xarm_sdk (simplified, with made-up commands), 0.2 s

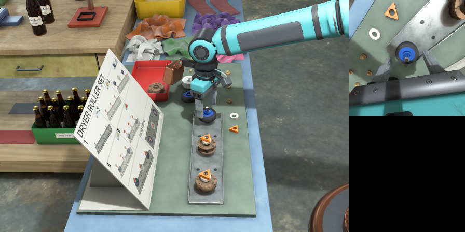R 674 -49 79, 0 0 -100, 34 94 0, 72. Camera 453 1031 882, 23 -76 -60, -97 -24 -7
arm.set_servo_cartesian([673.5, -48.5, 78.7, -180.0, 0.1, 159.9])
arm.set_gripper_position(557)

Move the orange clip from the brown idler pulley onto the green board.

arm.set_servo_cartesian([671.6, -38.6, 108.4, -180.0, 0.0, 159.9])
